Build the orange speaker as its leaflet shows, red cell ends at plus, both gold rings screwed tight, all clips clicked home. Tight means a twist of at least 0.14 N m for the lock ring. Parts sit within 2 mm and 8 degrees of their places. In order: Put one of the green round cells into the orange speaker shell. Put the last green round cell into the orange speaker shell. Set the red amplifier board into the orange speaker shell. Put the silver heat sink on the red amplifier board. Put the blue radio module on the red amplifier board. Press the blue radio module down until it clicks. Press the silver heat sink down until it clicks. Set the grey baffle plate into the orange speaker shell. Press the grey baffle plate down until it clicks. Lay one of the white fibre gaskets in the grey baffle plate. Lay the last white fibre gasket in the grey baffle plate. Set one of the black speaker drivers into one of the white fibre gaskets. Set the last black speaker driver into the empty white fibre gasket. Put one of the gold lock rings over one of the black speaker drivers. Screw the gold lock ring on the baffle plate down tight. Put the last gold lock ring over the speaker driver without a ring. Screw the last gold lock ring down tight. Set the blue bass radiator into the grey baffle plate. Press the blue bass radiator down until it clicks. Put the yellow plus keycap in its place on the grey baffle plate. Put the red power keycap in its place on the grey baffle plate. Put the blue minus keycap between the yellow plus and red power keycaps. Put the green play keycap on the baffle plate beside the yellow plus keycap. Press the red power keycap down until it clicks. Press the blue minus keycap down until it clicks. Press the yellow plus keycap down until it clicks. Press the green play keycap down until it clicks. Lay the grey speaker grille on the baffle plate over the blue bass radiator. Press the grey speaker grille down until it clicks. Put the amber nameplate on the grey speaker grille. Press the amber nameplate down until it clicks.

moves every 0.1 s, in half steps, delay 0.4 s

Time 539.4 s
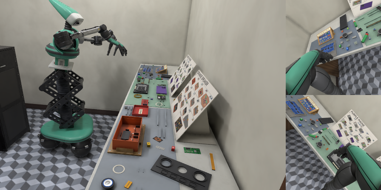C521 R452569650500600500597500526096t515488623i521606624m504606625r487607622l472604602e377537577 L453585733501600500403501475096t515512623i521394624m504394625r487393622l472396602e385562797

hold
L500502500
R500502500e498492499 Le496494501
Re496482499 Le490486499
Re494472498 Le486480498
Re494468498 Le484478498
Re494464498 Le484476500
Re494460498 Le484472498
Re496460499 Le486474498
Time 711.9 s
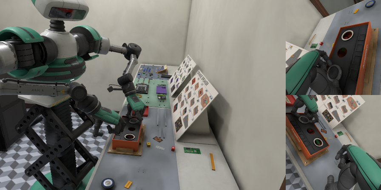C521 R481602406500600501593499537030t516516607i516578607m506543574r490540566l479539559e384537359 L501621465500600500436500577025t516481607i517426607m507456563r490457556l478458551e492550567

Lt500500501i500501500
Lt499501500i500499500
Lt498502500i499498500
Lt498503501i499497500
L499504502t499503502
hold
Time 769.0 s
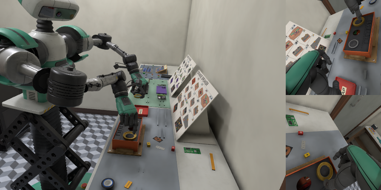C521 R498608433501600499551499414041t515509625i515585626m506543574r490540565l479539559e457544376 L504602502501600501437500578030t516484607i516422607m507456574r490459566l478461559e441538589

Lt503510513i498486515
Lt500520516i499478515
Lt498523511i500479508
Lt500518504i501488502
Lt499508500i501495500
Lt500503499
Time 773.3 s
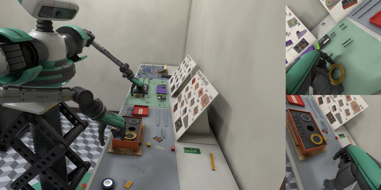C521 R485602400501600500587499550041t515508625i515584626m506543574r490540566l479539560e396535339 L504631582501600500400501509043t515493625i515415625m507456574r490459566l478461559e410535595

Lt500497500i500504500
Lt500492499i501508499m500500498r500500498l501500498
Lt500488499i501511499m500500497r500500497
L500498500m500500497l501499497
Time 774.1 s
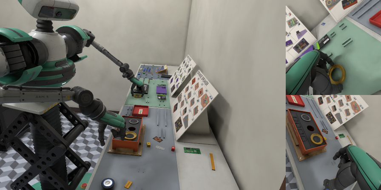C521 R485602400501600500587499550041t515508625i515584626m506543574r490540566l479539560e396535339 L504631582501600500400501509036t515490624i515421625m507456572r490459564l479461558e410535595

L500454500e476494498
L498456499m500500497r500499497l500499498
L501474498
hold
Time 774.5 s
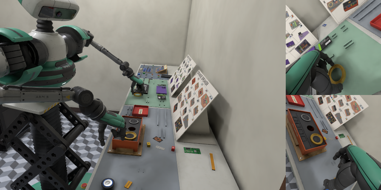C521 R485602400500600500587499550041t515508625i515584626m506543574r490540566l479539560e396535339 L504627582501600501400501509036t515489624i515421626m507456568r490460561l479460555e408535595

L500498500m500499498r500499498l500499498
hold
L500492500
L501460498
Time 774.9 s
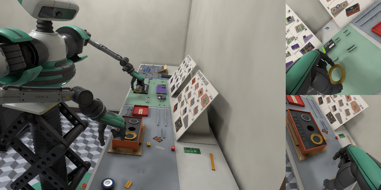C521 R485602400501600500587499550041t515508625i515584626m506543574r490540566l479539560e396536339 L504620582501600501400501509036t515489624i515421626m507456565r490459558l478459553e404534594

L500424492500502500500
L499414465500506500500
L500428432500514500500e484500498
L500458402500520500500t502487499r499499500e504506501
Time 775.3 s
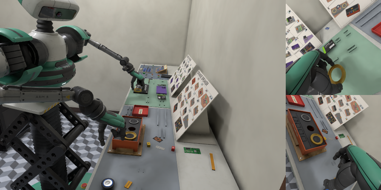C521 R485602400501600500587499550041t515508625i515584626m506543574r490540566l479539560e396536339 L504618582501600501400501509036t515489624i515421626m507455563r490458556l478458551e404533594

L499484388500522500500e522504504
L499500382499522502500e533504507
L497502381499524502500e542508507
L500500380498524499500
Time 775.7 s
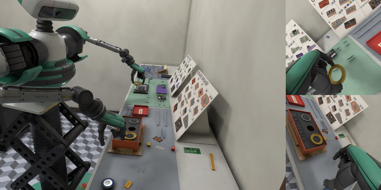C521 R485602400501600500587499550041t515508625i515584626m506543574r490540566l479539560e396536339 L504602572502600501401502516036t515489624i515421626m507455563r490458556l478458551e399532593

L500498380498524499500
L498500379498524499500
L498500379500524500500
L499500382500522500500
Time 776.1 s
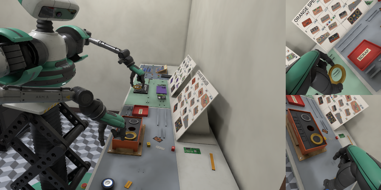C521 R485602400500600500587499550041t515508625i515584626m506543574r490540566l479539560e396536339 L503602547501600501405501532036t516489624i515421626m507455563r489457556l478458551e405533594

L499500382500522500500
L498498379498524499500
L498498379498524499500
L499498382498522499500e604516454
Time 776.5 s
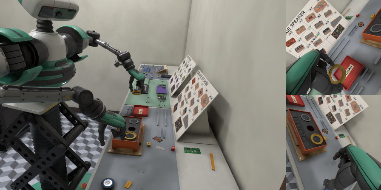C521 R485602400501600500587499550041t515508625i515584626m506543574r490540566l479539560e396535339 L503602522502600500412501548036t516489624i515421626m507455563r489457556l478458551e421535594

L499500382498522499500e605508442
L499500382500524500500e601510434
L498504385500524500500e590516429
L497524404498518499500e570520434
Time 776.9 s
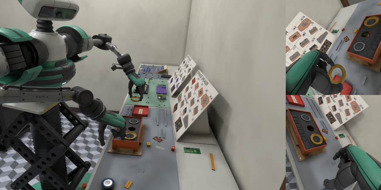C521 R485602400501600500587499550041t515508625i515584626m506543574r490540566l479539560e396535339 L502602496501600499422501562036t516489624i515421626m507455563r489457556l478458551e442539589

L499544429498514499500
L497554464
L499550489
L499530502
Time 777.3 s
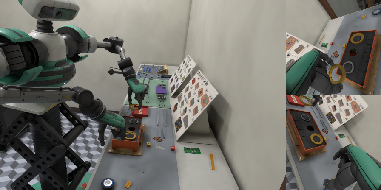C521 R485602400501600500587499550041t515508625i515584626m506543574r490540566l479539560e396536339 L501603472501600499433501574036t516489624i515421626m507455563r489457556l478458551e463542575

L499510502
hold
hold
L500508500499500498500
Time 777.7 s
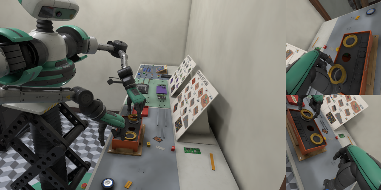C521 R485602400501600500587499550041t515508625i515584626m506543574r490540566l479539560e396535339 L501613465501600499436501577036t516489624i515421626m507455563r489457556l478458551e470546567

L501516502
L501516502
L499512502
L500508500
hold
